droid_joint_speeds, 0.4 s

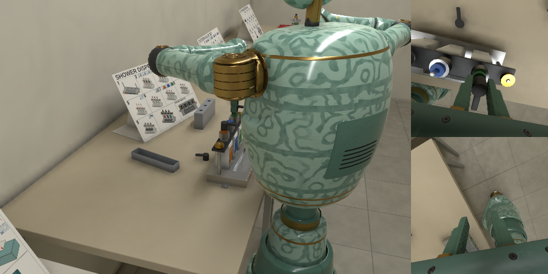R joints 99 77 -86 128 -124 117 72, 355 -335 270, 1 0 -100, -86 -51 -1, 37. L joints 90 15 -92 105 119 -106 -13, 384 3 192, -1 0 -100, 67 -74 0, 23. Torso joints 380. Base. Camera -695 759 730, 77 -45 -45, -50 -86 0

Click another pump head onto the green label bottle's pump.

[0.00, 0.00, 0.00, 0.00, 0.00, 0.00, 0.00, 0.66, -0.04, 0.00, -0.01, -0.01, -0.04, 0.02, -0.02, 1.00, 0.000, 0.000, 0.000, 0.000]
